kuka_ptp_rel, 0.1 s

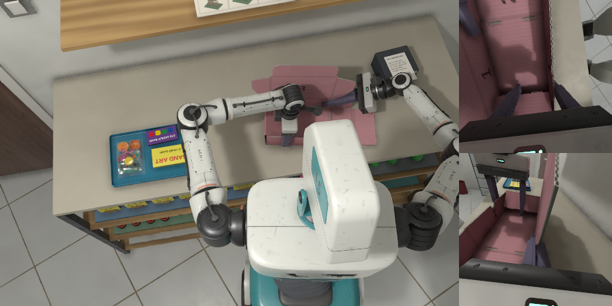R joints 62 40 -75 64 136 -62 -90, 556 -97 885, 3 88 -48, 100 -2 2, 2. L joints 85 19 -96 93 83 -84 -14, 451 47 867, 3 3 -100, -100 0 -3, 79. Torso joints 368. Base. Camera -185 132 2240, 38 7 -92, 2 -100 -7

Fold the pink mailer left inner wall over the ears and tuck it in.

R: GRIP(0.0)
L: PTP_REL {A1 -0.38, A2 1.14, A3 -0.03, A4 0.28, A5 0.09, A6 0.20, A7 -0.85}
L: GRIP(77.9)
